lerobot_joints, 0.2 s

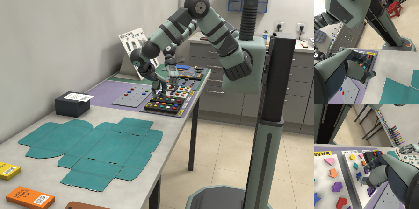R joints 129 25 35 112 9 -40 -112, 384 -69 47, 0 0 -100, -48 88 0, 14, tips 13 21 104, 13 59 105, 5 36 58, -8 34 54. L joints 150 18 -24 107 -41 -66 -115, 372 286 116, -1 0 -100, 51 86 0, 21, tips 12 -23 105, 20 -56 105, 5 -56 106, -8 -34 55. Torso joints 687. Base. Camera 48 1477 557, 25 -90 -36, -96 -28 4
{"right_j1.pos": 128.6, "right_j2.pos": 25.2, "right_j3.pos": 35.2, "right_j4.pos": 112.1, "right_j5.pos": 8.6, "right_j6.pos": -40.0, "right_j7.pos": -112.1, "right_grip.pos": 17, "right_thumb_x.pos": 12.6, "right_thumb_y.pos": 20.8, "right_thumb_z.pos": 104.3, "right_index_x.pos": 12.7, "right_index_y.pos": 58.6, "right_index_z.pos": 105.3, "right_middle_x.pos": 5.4, "right_middle_y.pos": 35.9, "right_middle_z.pos": 58.5, "right_ring_x.pos": -8.4, "right_ring_y.pos": 33.7, "right_ring_z.pos": 53.7, "left_j1.pos": 149.5, "left_j2.pos": 18.0, "left_j3.pos": -23.5, "left_j4.pos": 106.5, "left_j5.pos": -40.8, "left_j6.pos": -66.1, "left_j7.pos": -115.4, "left_grip.pos": 26, "left_thumb_x.pos": 12.5, "left_thumb_y.pos": -22.8, "left_thumb_z.pos": 104.6, "left_index_x.pos": 19.9, "left_index_y.pos": -55.9, "left_index_z.pos": 105.1, "left_middle_x.pos": 5.0, "left_middle_y.pos": -56.2, "left_middle_z.pos": 105.5, "left_ring_x.pos": -8.2, "left_ring_y.pos": -33.7, "left_ring_z.pos": 55.4, "t1.pos": 687.1, "forward.pos": 0.0, "left.pos": 0.0, "turn_left.pos": 0.0}

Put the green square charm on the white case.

{"right_j1.pos": 125.2, "right_j2.pos": 24.9, "right_j3.pos": 35.8, "right_j4.pos": 103.3, "right_j5.pos": 8.1, "right_j6.pos": -40.7, "right_j7.pos": -106.7, "right_grip.pos": 17, "right_thumb_x.pos": 12.6, "right_thumb_y.pos": 20.4, "right_thumb_z.pos": 104.3, "right_index_x.pos": 12.7, "right_index_y.pos": 58.1, "right_index_z.pos": 105.3, "right_middle_x.pos": 5.4, "right_middle_y.pos": 35.9, "right_middle_z.pos": 60.5, "right_ring_x.pos": -8.4, "right_ring_y.pos": 33.8, "right_ring_z.pos": 55.2, "left_j1.pos": 149.4, "left_j2.pos": 18.0, "left_j3.pos": -23.5, "left_j4.pos": 106.4, "left_j5.pos": -40.8, "left_j6.pos": -66.1, "left_j7.pos": -115.3, "left_grip.pos": 26, "left_thumb_x.pos": 12.1, "left_thumb_y.pos": -22.8, "left_thumb_z.pos": 104.6, "left_index_x.pos": 19.9, "left_index_y.pos": -56.0, "left_index_z.pos": 105.1, "left_middle_x.pos": 5.0, "left_middle_y.pos": -56.2, "left_middle_z.pos": 105.5, "left_ring_x.pos": -8.2, "left_ring_y.pos": -33.8, "left_ring_z.pos": 55.2, "t1.pos": 687.1, "forward.pos": 0.2, "left.pos": -0.1, "turn_left.pos": 0.0}
